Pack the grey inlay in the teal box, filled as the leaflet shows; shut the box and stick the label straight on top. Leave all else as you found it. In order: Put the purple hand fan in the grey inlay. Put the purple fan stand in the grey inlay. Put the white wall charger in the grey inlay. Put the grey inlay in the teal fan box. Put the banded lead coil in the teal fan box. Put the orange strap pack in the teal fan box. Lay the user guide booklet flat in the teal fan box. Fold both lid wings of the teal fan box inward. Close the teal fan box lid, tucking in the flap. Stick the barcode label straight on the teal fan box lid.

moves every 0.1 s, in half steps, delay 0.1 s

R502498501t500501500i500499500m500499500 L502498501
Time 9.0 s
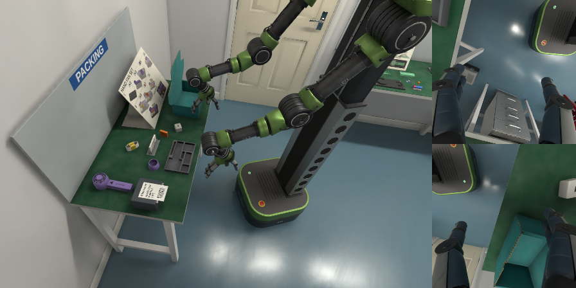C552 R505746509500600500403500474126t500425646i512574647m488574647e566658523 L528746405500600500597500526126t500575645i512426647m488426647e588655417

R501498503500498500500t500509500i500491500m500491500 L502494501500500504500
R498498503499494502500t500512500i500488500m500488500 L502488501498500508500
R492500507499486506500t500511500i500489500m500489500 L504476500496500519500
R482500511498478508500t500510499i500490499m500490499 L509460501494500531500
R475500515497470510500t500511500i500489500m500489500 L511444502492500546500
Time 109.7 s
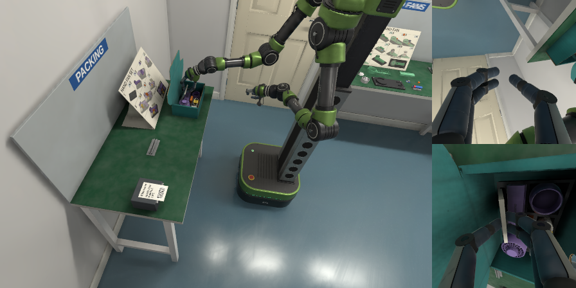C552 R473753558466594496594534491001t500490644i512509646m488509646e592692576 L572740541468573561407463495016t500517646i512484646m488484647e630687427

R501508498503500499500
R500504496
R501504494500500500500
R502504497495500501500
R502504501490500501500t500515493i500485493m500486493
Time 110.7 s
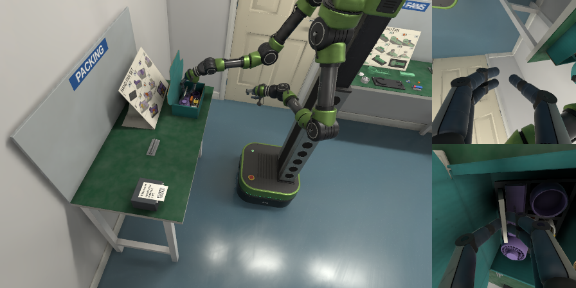C552 R472756558466593491594533489001t500490644i512509646m488509646e591692576 L572740541468573561407463495016t500517646i512484646m488484647e630687427

R491506504
R489506503
R491504504501500503500t500509497i500491497m500492497
R495500504500500507500t500501500i500499500m500499500
R499498502502500513500t500499499i500501500m500502500
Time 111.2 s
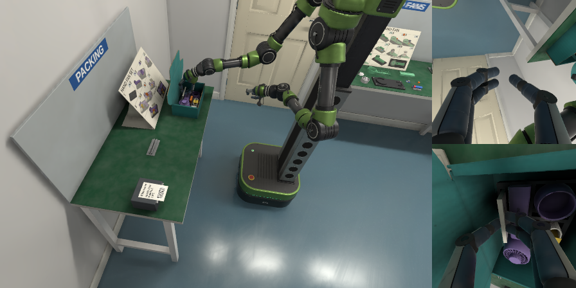C552 R470757559464593491593535489003t500488646i512509646m488509646e589690576 L572740541468573561407463495016t500517646i512484646m488484647e630687427

R501496503502500517500t500498499i500503500m500503500
R501496503502502520500m500503500
R499496502503502523500
R498498499502500520500i500501500
R497498498
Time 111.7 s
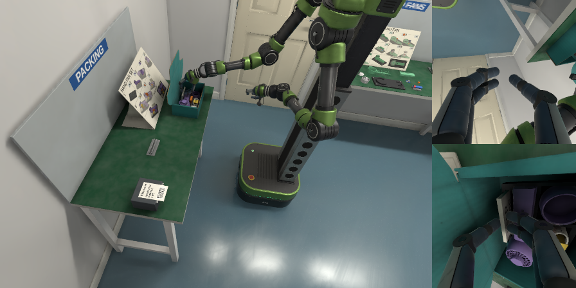C552 R469757559452588493588547489008t500486645i512512647m488512646e593692576 L572740541468573561407463495016t500517646i512484646m488484647e630687427

R496498500i500500499
hold
R499498502
hold
hold
R502490501i500499500 L497498498501496498500t500507500i500493500m500492500
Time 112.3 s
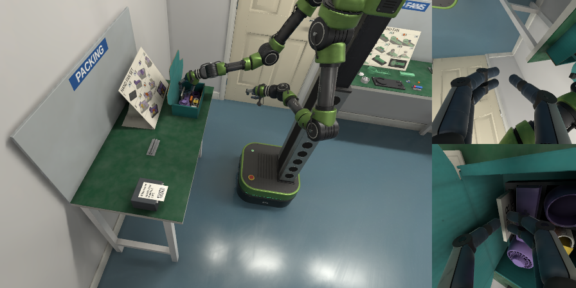C552 R468757559450586493587549490009t500486645i512513646m488512646e593692576 L572740541468573561407463495016t500517646i512484646m488484647e630687427

R504480500 L487496495504494493500t500509500i500491500m500491500
R507460500 L469494489508486486500
R512442500i500498500 L454492483512480479500
R517430503496502500500 L436490475517470471500
R523430509490504497500t500496500i500505500m500505500 L421490468522464466500
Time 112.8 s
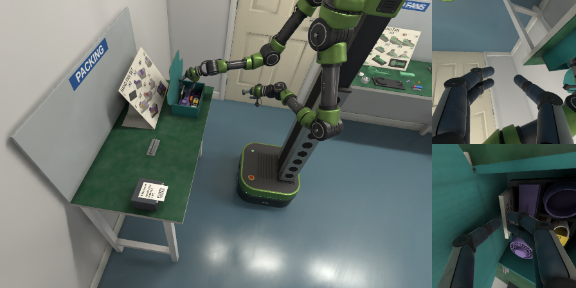C552 R469748559450586493587549489008t500486645i512512646m488512646e596694577 L565739538470572562405475482034t500526646i512475646m488475647e639688432

R533442519482510492500t500489500i500513500m500512500 L406492462525460461500
R540458528473518487500t500489501m500512501 L400496458527456458500
R543472537463526481500t500492501 L397498454528454456500
R541478540456530477500t500496501 L398502453529454454500
R538480543450534475500t500498500m500502500 L399504451529454454500
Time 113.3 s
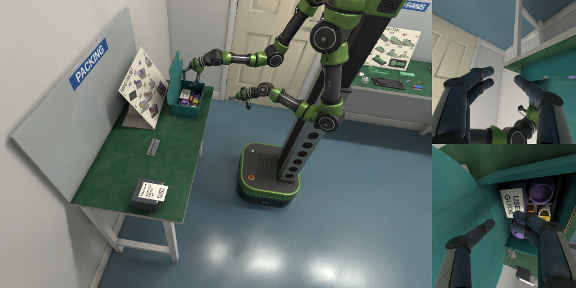C552 R477739565457588480588536468032t500475646i512524646m488524647e602696580 L544738529471569567413511451034t500526646i512475646m488475647e648693454

R535482543446538473500 L399504451529454454500
R530482545447540472500 L400502449527454453500
R525482545447542472500 L400502449527454453500
R522482543449542473500 L402498450527454453500
R518482541449542473500 L402494450527454453500
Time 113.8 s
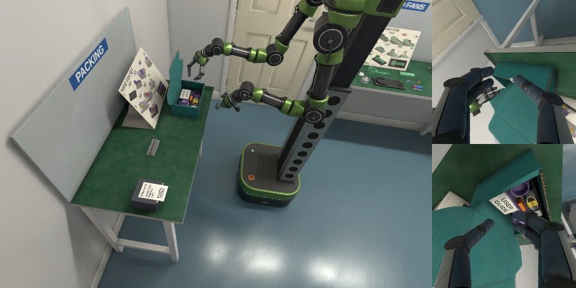C552 R483736573465583457577500436033t500474645i512525646m488525647e603696584 L522739519471564571444549433034t500526646i512475646m488475647e632700470

R515484539450544471500 L401490452527456453500
R510484538450544471500 L399486451527456453500
R508486537452546472500 L398482453526456451500
R506488538453546470500 L400478454526454451500
R504488537454546471500 L402472457525454452500
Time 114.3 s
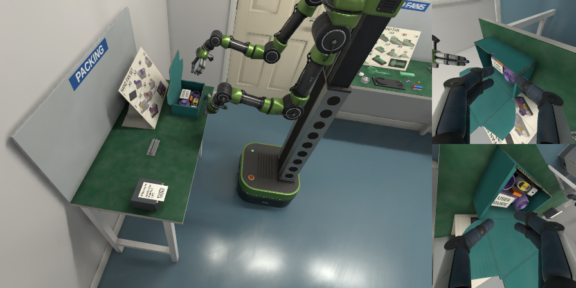C552 R485732582463570439545456422033t500474645i512525646m488525647e599695588 L498736508468559574494577437034t500526646i512475646m488475647e605700475

R502488536454546471500 L405470461525454452500
R502488533455548469500 L407466465525456452500
R499488534455548469500 L408464467526456451500
R495490532456548468500 L410462471527456453500
R495490532458548469500 L415462476527456453500
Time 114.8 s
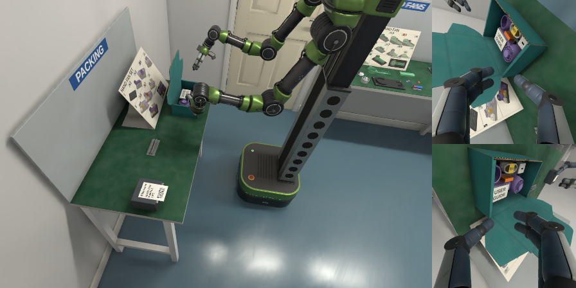C552 R485730588455558432509427432033t500474645i512525646m488525647e595693593 L479730501464556574537582456034t500526646i512475646m488475647e579693472

R492490530459548467500 L420464482527454453500
R492490530460548465500 L425468486525454452500
R488490528460548465500 L433472491525454452500
R487490527460548465500 L439478494527456453500
R485490526461548464500 L446484501527454453500
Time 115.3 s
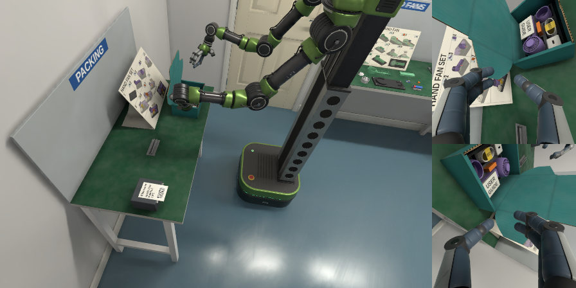C552 R482728595444550434468414461033t500474645i512525646m488525647e590690597 L463723498459555572573567490034t500526646i512475646m488475647e559681468

R483490525462548462500 L451490504529454454500
R483490522462548462500 L459494506527458458500
R479490520461546459500 L465498508523464465500
R476488518461546459500 L475498507516472472500
R472488516461544459500 L485498505511480481500
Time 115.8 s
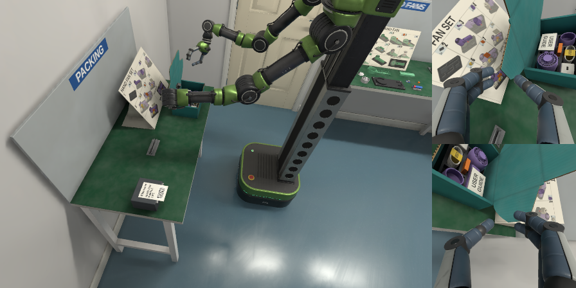C552 R477726600436550441437422502033t500474645i512525646m488525647e583685602 L453723500454555570588542524034t500526646i512475646m488475647e549671466

R471488513462544457500 L495498501
R470484508462542457500
R469482501465538461500
R472482496467532465500
R476484493474524473500
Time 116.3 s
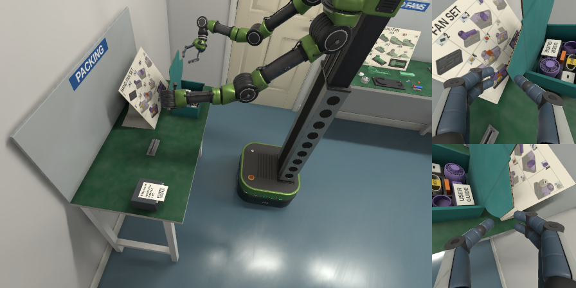C552 R470724601435554447424450541033t500474645i512525646m488525647e574678606 L452723500454556569588537529034t500526646i512475646m488475647e548670466

R482486492480516479500
R489490491486510488500
R494492494492506493500
R499496497495504497500
R501496498498502499500
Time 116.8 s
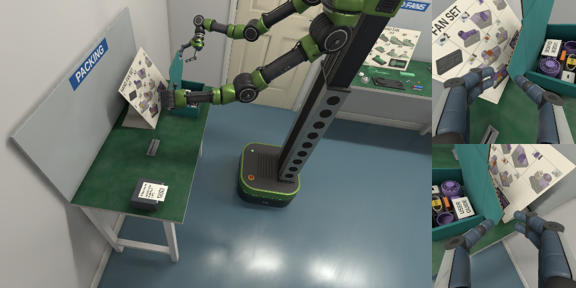C552 R467722600436555447424462552033t500474645i512525646m488525647e570674608 L452723500454556569588537529034t500526646i512475646m488475647e548670466

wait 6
R504498500 L503496499
hold
hold
hold
R508496498502498504500t500504500i500497500m500496500 L508500493498502503500t500504500i500496500m500496500
R513496498507496508500t500505500i500496500m500495500 L514504487495506509500t500512500i500488500m500487500
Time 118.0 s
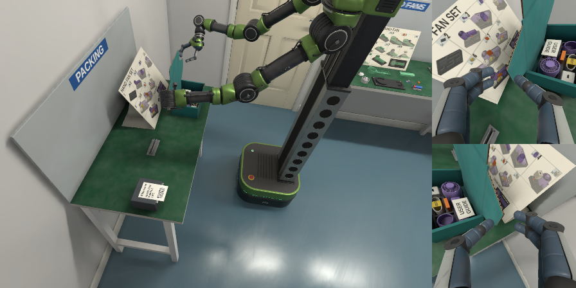C552 R467722600436555447424462553033t500475645i512524646m488524647e570674607 L452723500454556569588538529035t500527646i512474646m488475647e548670466

R523498500515494518500 L524512475491512520500t500520500i500480500m500480500
R533498498522492526500i500499500m500498499 L532516465485518530500t500525500i500475500m500474500
R543498493530488536500t500506498i500495499m500495499 L544522456479524541500t500523500i500477500m500477500
R553496484537484540500t500502500i500499500m500499500 L553526452472530544500t500515499
R562494469542482543500t500504499i500497500m500497500 L564526458467534545500
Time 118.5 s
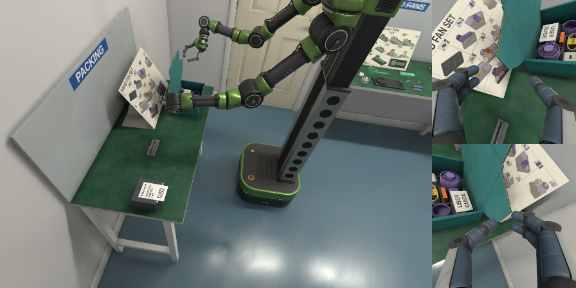C552 R474722599429551451430440539020t500482644i512519646m488518646e582685602 L459727492451553569580559511095t500557646i512445647m488445647e558680465

R568490454546480545500t500497501i500501501m500502501 L569524468463536543500
R571488437548480544500 L576522481459538539500
R574490425549478542500 L580520489457538535500
R575494414550478541500 L584518498454540531500
R574498409550478541500 L590516504453540528500
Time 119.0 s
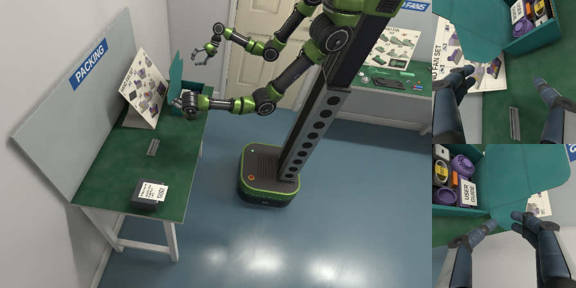C552 R488720586421544456450413503023t500479645i512520647m488520647e606697590 L475732487454560566558576471100t500559645i512443647m488442647e576691468

R574504404550478541500 L593512508452542523500
R573510401549478540500 L593508510450542519500
R572516400548476541500 L588504512448542514500
R569522401548476541500 L583502513447542511500
R566526402549476542500 L573500514448540507500
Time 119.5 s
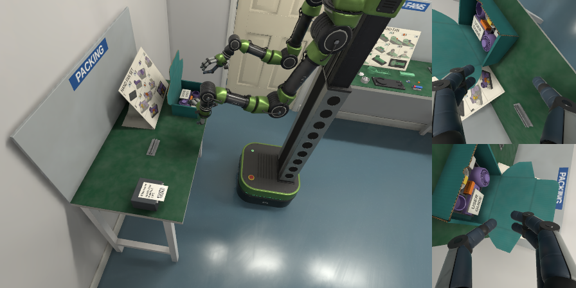C552 R503723565417535457480409463024t500479645i512520647m488520647e631701583 L494734489463576553531564430100t500559645i512443647m488442647e593698474

R565530404548478544500 L564498517450540503500
R563530403547478543500 L554494522449540500500
R564532401547476543500 L546492532450540499500
R564530398547476543500 L539490544448538498500
R564526398547476543500 L533490554449536496500
